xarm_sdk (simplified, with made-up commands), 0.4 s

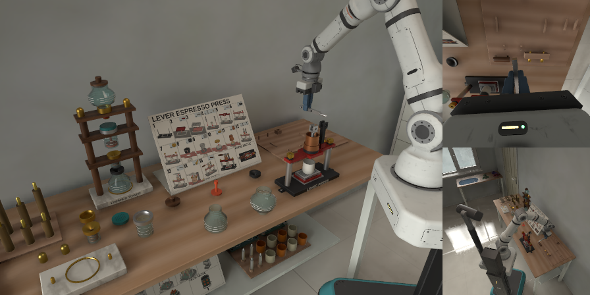R 361 -425 209, 0 -1 -100, -70 -72 1, 8. Base. Camera 536 899 717, 13 -87 -47, -99 -13 -2
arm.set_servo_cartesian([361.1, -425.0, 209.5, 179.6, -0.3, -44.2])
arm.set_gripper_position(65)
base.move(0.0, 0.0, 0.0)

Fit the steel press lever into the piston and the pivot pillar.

arm.set_servo_cartesian([347.9, -364.4, 260.8, 180.0, -0.2, -80.1])
arm.set_gripper_position(2)
